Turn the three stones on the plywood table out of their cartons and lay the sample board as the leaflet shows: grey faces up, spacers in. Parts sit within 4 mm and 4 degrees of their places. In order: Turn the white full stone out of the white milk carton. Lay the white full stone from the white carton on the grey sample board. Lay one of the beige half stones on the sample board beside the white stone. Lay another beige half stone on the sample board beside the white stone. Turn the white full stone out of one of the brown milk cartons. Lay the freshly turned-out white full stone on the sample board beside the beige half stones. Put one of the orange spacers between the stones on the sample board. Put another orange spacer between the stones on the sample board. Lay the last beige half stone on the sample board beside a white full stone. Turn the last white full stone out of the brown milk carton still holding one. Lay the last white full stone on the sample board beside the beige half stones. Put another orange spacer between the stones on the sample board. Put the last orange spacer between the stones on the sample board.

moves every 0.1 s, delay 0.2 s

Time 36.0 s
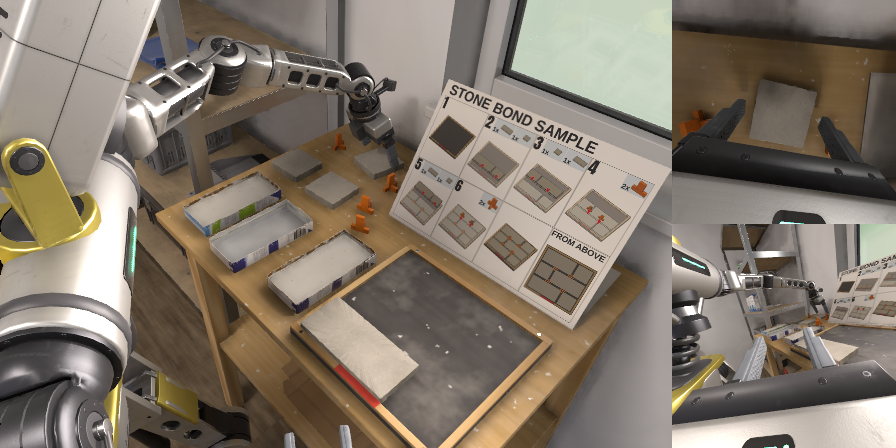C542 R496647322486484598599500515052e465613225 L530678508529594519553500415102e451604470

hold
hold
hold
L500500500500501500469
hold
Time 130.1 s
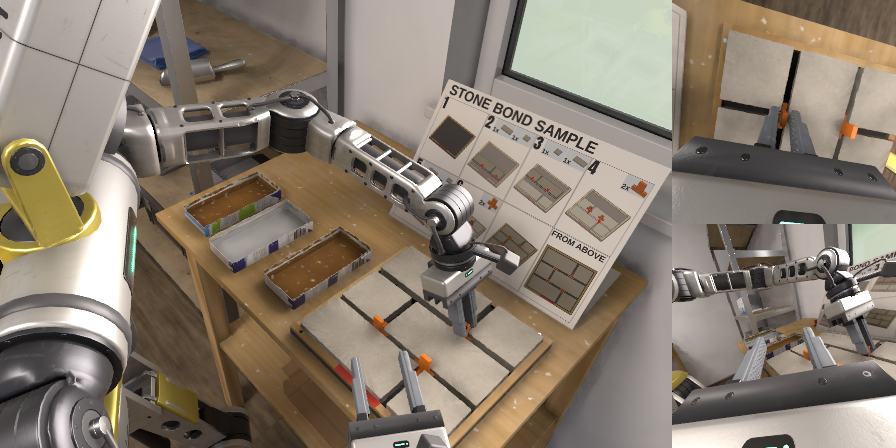C542 R516647347486483598599500514052e473646243 L555674378523594474425500434017e485610434

L499477501500498501500
L497477504499496502500
L489480513495488507500
L481484523491479512523
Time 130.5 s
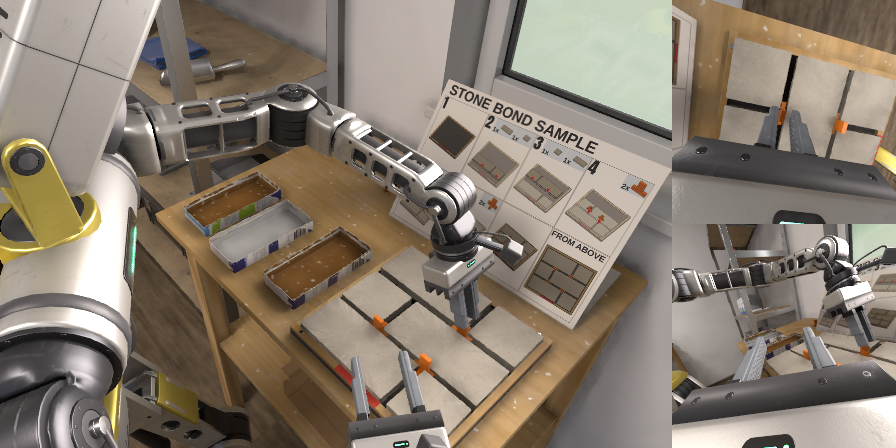C542 R516647347486483598599500514052e473646243 L555666378522594475426499432017e484605436

L477486529489474515500
L475486532489471517500
L474487533488469518500
L475487533488469517500
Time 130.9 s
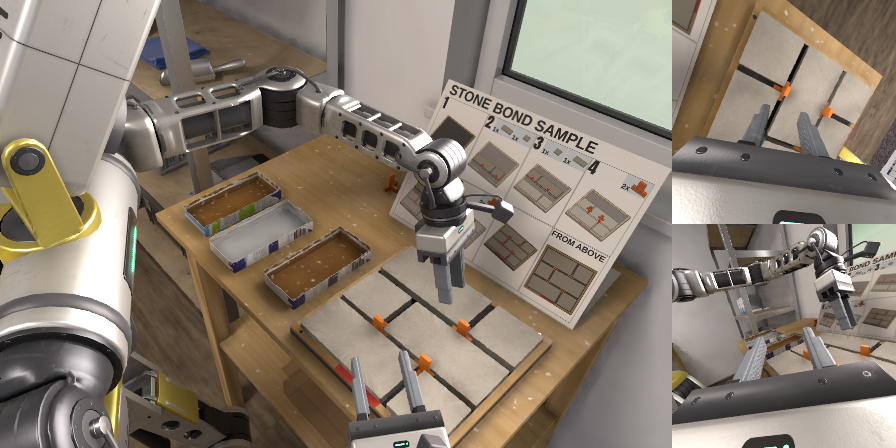C542 R516647347486483598599500514052e473646243 L546659389515594468454478414040e477603448

Re500500500 L477488533488469517500e472496529
L480489533488469516500
L483491534489468515500
L487493535489467514500
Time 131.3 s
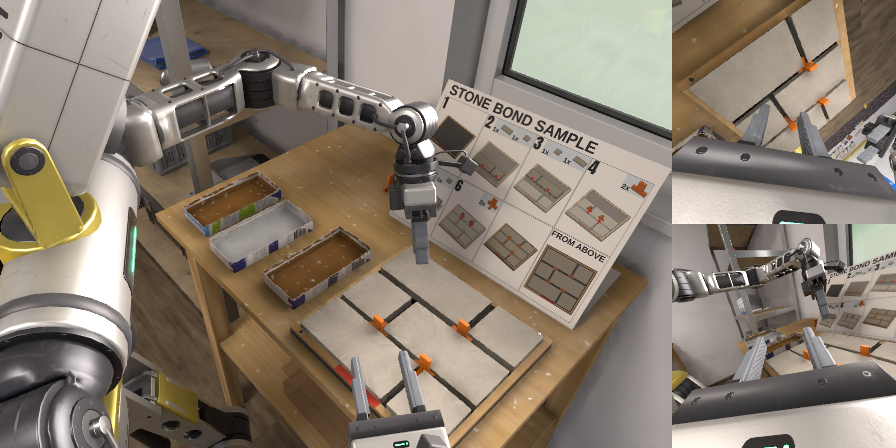C542 R516647347486483598599500514052e473646243 L536653402510590458500457410040e467603459

L491495536490467512500
L494497538491466511500
L498500539492465510500
L502503540494465509500
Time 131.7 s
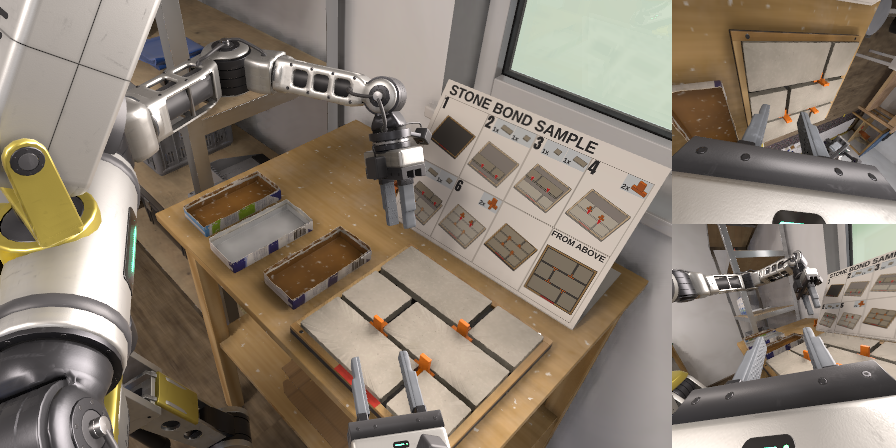C542 R516647347486483598599500514052e473646243 L530650419518584448557449436040e450603471

L504504542495465509500
L504504545495464509500
L504503549496465510500
L503503553496466512500e493494502
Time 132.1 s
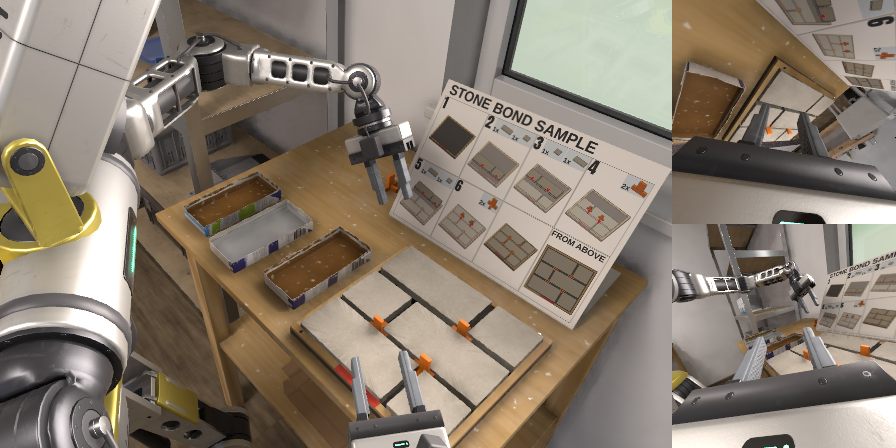C542 R516647347486483598599500514052e473646243 L530651435531582453585454475040e442603474

L501503556496466515500e499493500
L500502559496467517500e508494497
L499502560497469518500e517494494
L500504558497472518500
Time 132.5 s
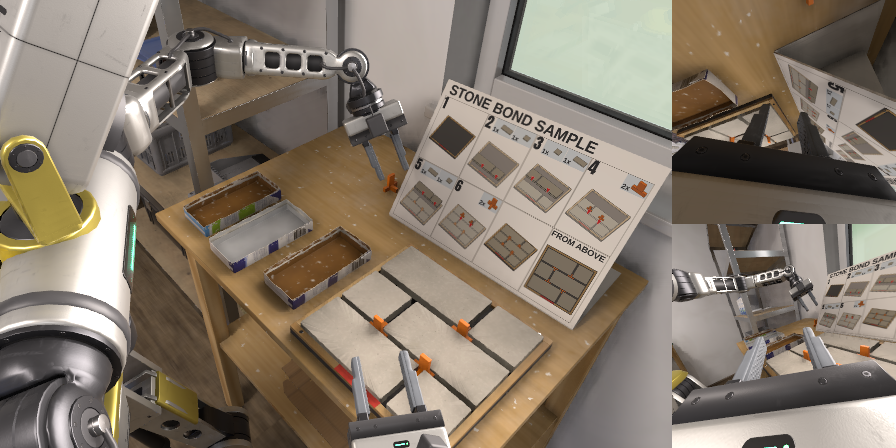C542 R516647347486483598599500514052e473646243 L531652462537587467591474533040e440601475

L506519542497477515500
L512536522498484511500
L511538507500492506500
L506531500
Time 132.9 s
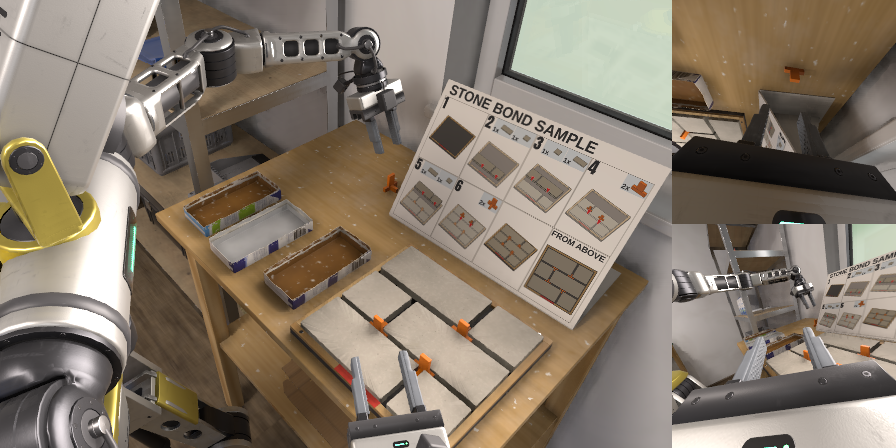C542 R516647347486483598599500514052e473646243 L531656482527593474576496565040e449601471

L502518499
L501506499
hold
hold
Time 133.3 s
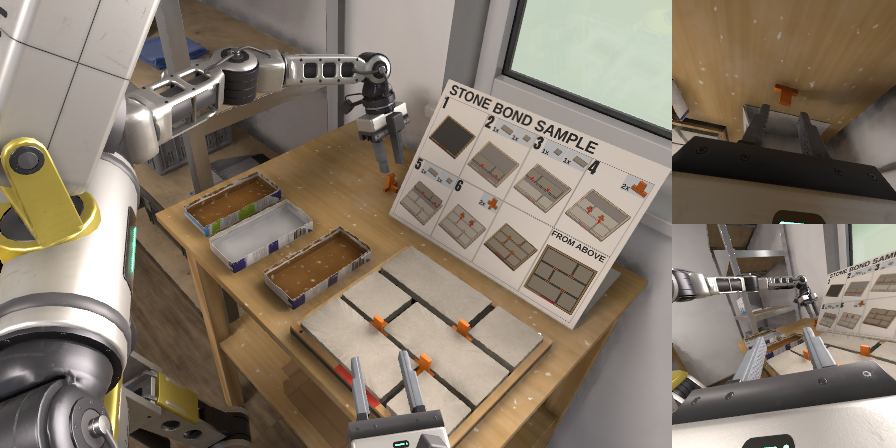C542 R516647347486483598599500514052e473646243 L534669484524594476571500570040e457606467

hold
L500508499500502500500
L500515498500503500500
L500518498
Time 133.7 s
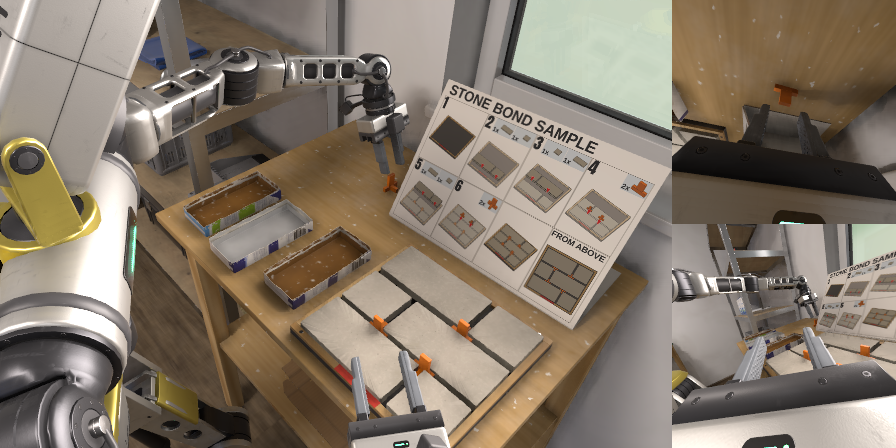C542 R516647347486483598599500514052e473646243 L535669484524594476572500570040e457606467

L500516499
L500510500
hold
L500501500
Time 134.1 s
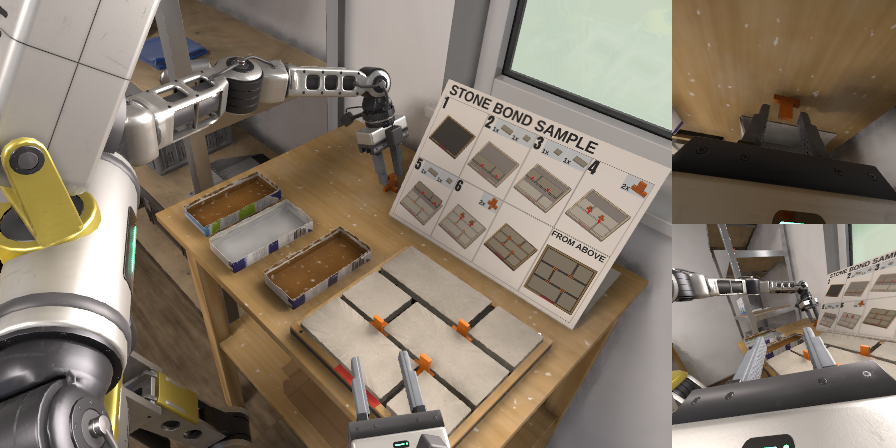C542 R516647347486483598599500514052e473646243 L534677484523594475573500568040e459610465

L500501500500500500467
L500500500
hold
hold
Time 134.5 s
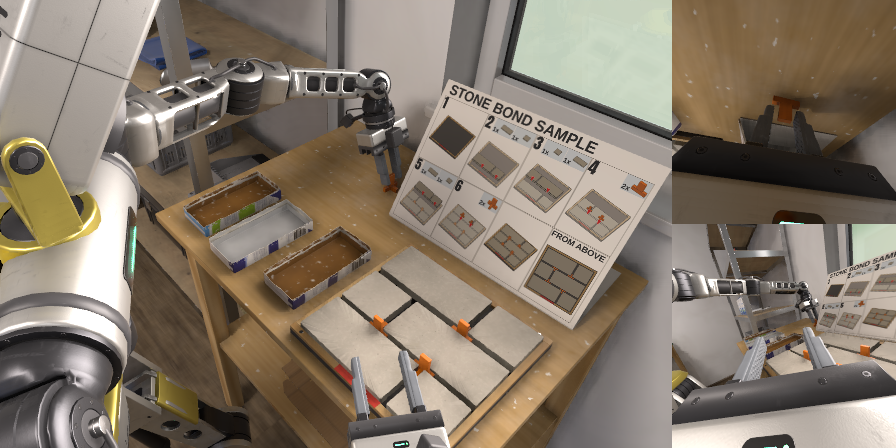C542 R516647347486483598599500514052e473646243 L535677484523594475573500568017e459610465

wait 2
L500486500
L498474497500502500500
L488474482499512500500
L478482464499524500500
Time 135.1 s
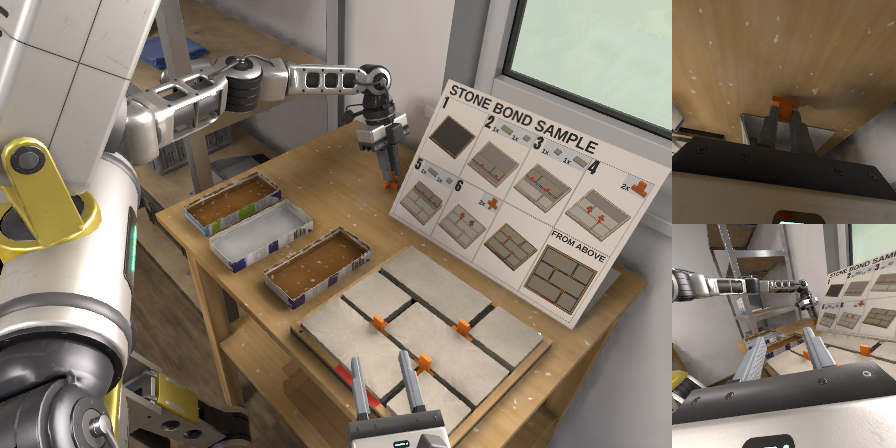C542 R516647347486483598599500514052e473646243 L535673484523594475574500568017e458609466

L472489452500531500500
L470493445500534501500
L473495441500534502500
Re501500500 L479495439500532502500e502493499
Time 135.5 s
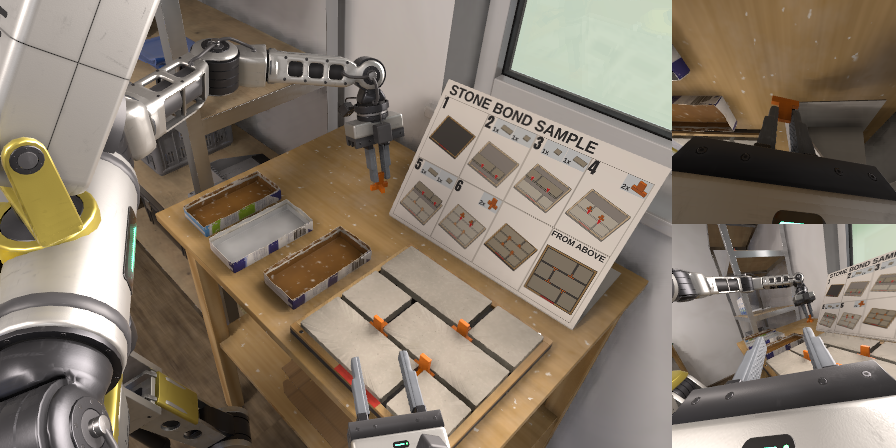C542 R516647347486483598599500514052e473646243 L523665464510594468595500530017e447603472

L487494438502528502500
L493493437503526502500
L502494438502525502500
L511496440500525501500
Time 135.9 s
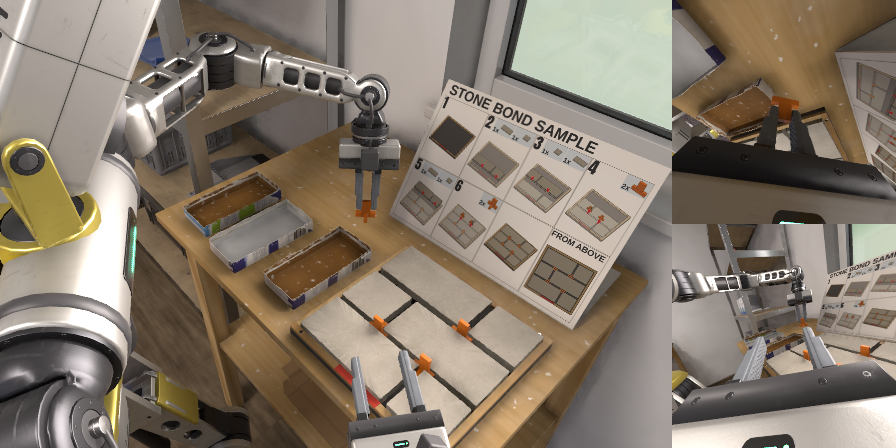C542 R516647347486483598599500514052e473646243 L517663440496595470600502491017e448601472

L520499443499526500500
L527501446498527500500
L534502449497528500500
L536504454496526499500
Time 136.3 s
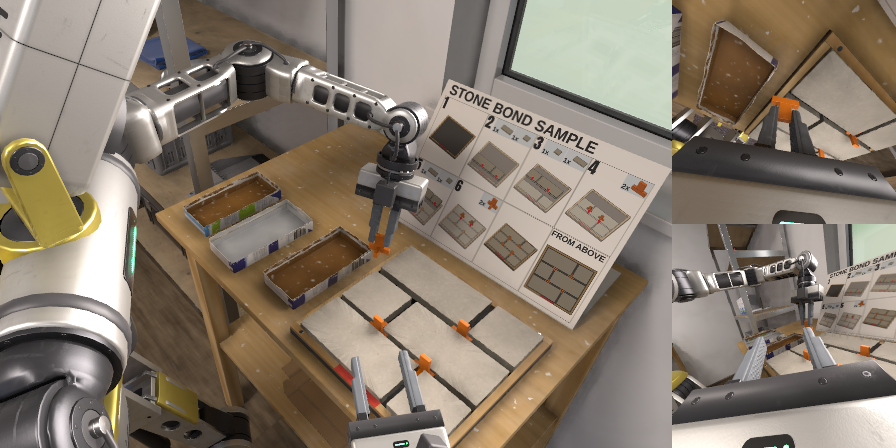C542 R516647347486483598599500514052e473646243 L524662414483595474588503453017e465600461

L526512468497518499500
L514518484499510499500
L506514495
hold
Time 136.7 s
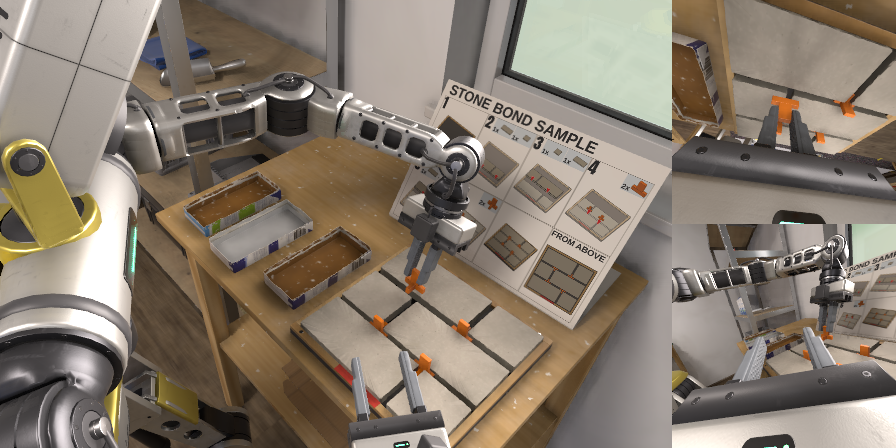C542 R516647347486483598599500514052e473646243 L537666397474594478567501426017e484606436

L500500500500500500500
hold
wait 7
L501502501
L501503501
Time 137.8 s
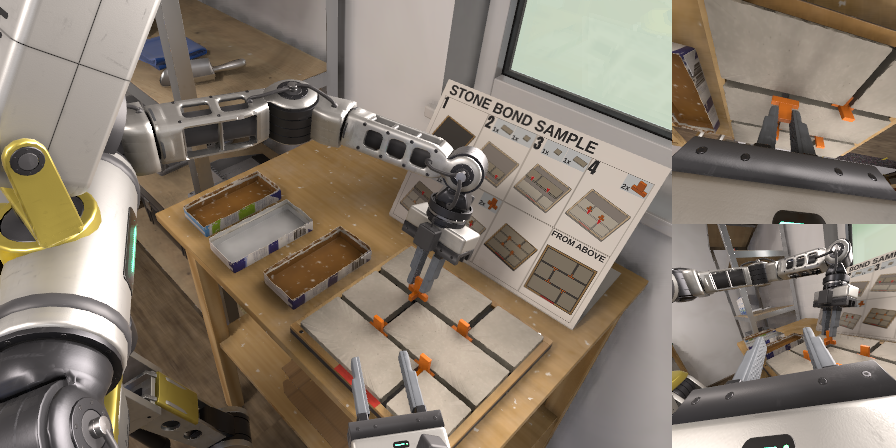C542 R516647347486483598599500514052e473646243 L537668396474594478566500425017e485606435

L501505500
L501506500
L500506500
L500505500
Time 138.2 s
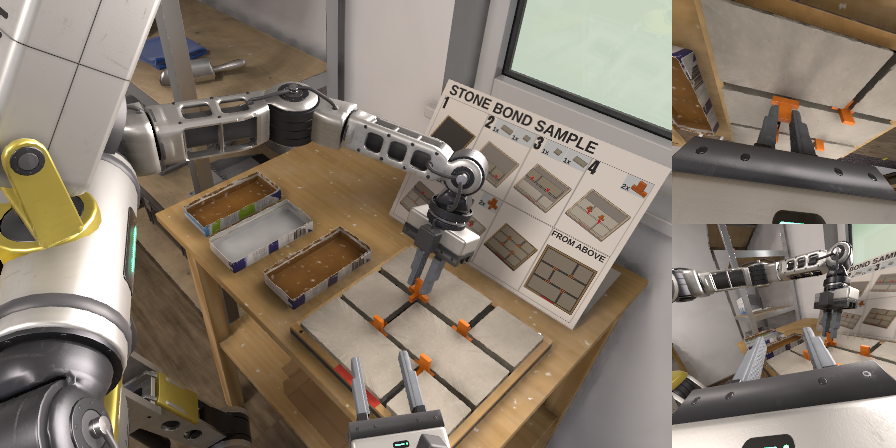C542 R516647347486483598599500514052e473646243 L538669396474594478567500425017e485607434

L500507501
L500506501
L500506501
L501506500
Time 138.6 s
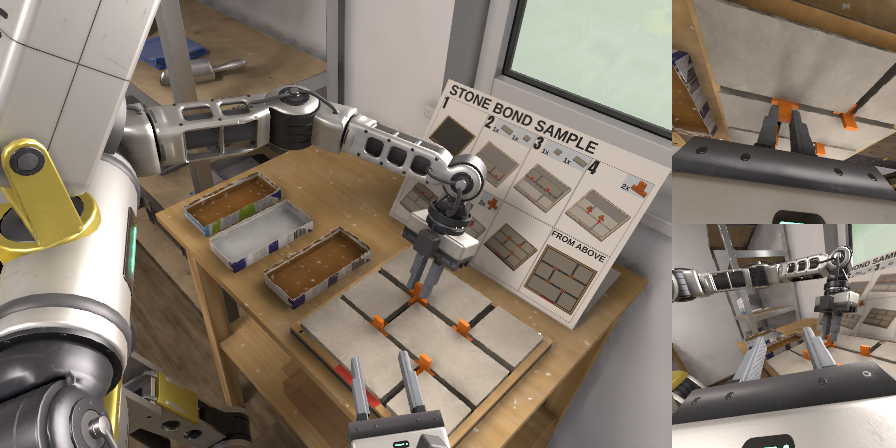C542 R516647347486483598599500514052e473646243 L537672396474594478566500425017e485609434

L501504500
L501501500500500500514
L500500501500500500511
hold
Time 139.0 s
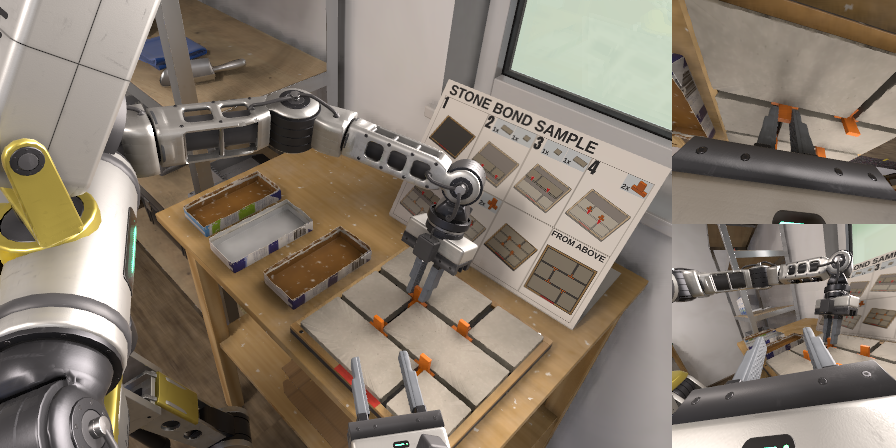C542 R516647347486483598599500514052e473646243 L538674396474594477567500425022e485610434

hold
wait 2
L500492500
L500483500
L500479499
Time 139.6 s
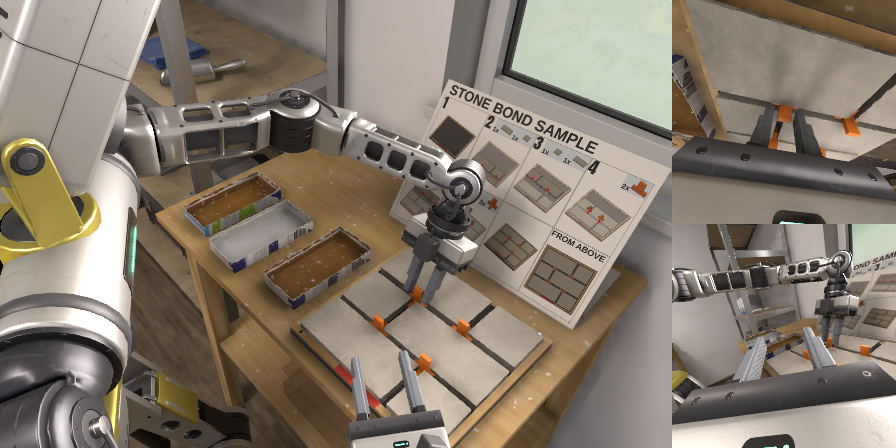C542 R516647347486483598599500514052e473646243 L537674397474594478566500425028e485610434

L498479499
L493477497
L486474494500500500532
L478468491e491479517
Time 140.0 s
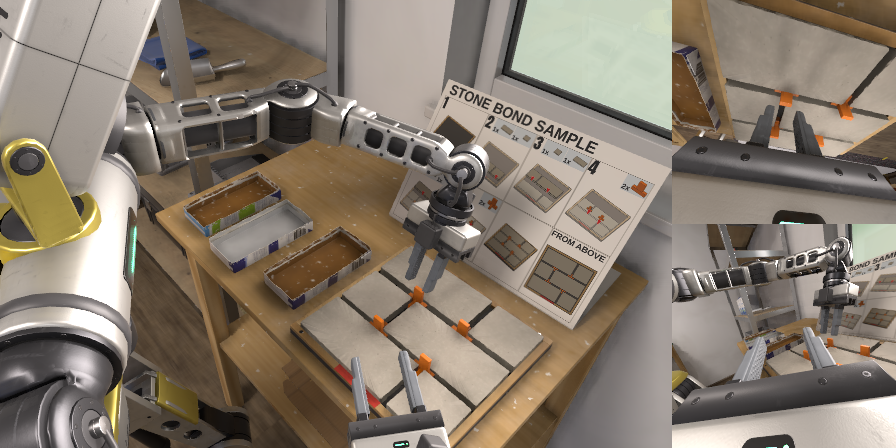C542 R516647347486483598599500514052e473646243 L537664396474594478567500425028e484604436

L473465489
L476471490
L482480493
L491489496
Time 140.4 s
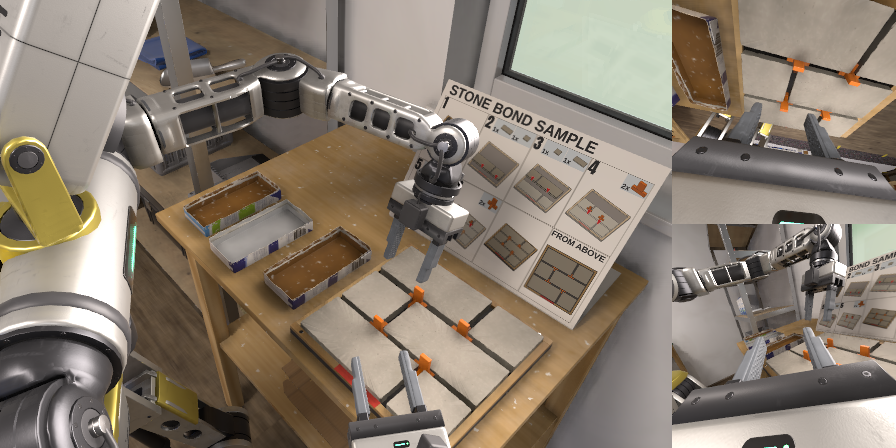C542 R516647347486483598599500514052e473646243 L527650392475594478566500425060e480595444

hold
L500500500
hold
hold
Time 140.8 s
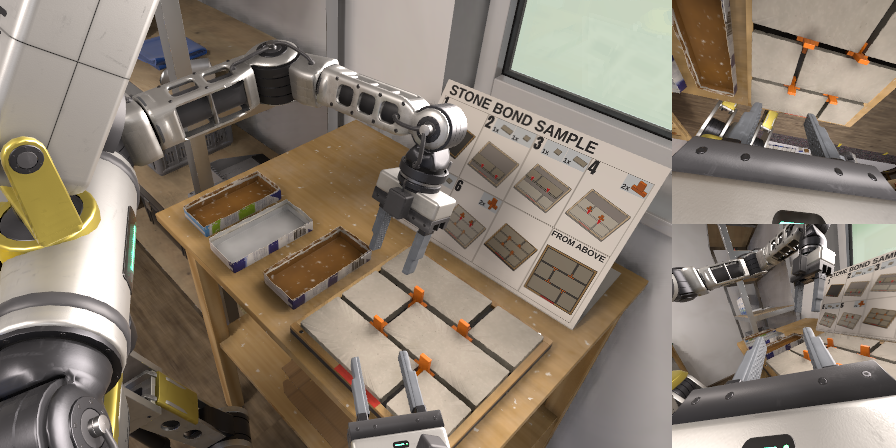C542 R516647347486483598599500514052e473646243 L524646391475594478567500425060e479594445

hold
hold
hold
hold
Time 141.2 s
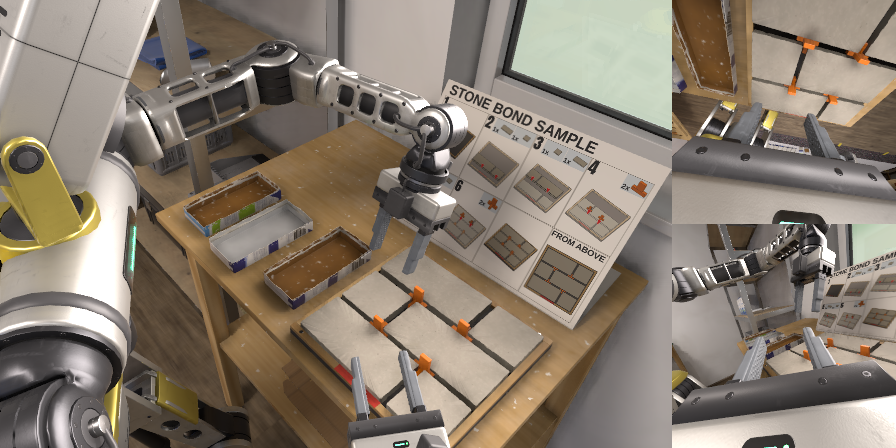C542 R516647347486483598599500514052e473646243 L524646391474594478566500425060e479594445

hold
hold
hold
hold
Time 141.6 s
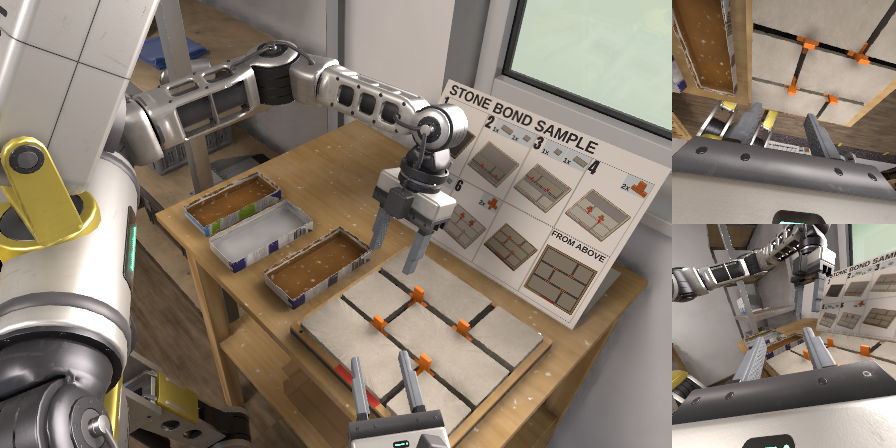C542 R516647347486483598599500514052e473646243 L524646391474594478566500425060e479594445

done
